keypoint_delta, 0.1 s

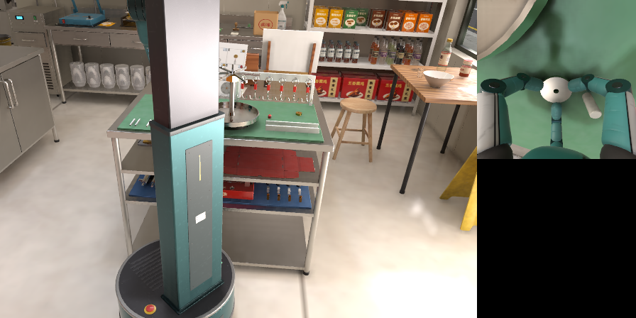R -203 743 1775, 1 100 0, -99 1 -10, 44, tips 0 -31 137, 25 14 137, -26 15 137. Base. Camera 1558, 2 49 87, 100 -4 0

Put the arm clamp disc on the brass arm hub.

R500492500485500499515499502t500505498i492495496m509495496 B500500500
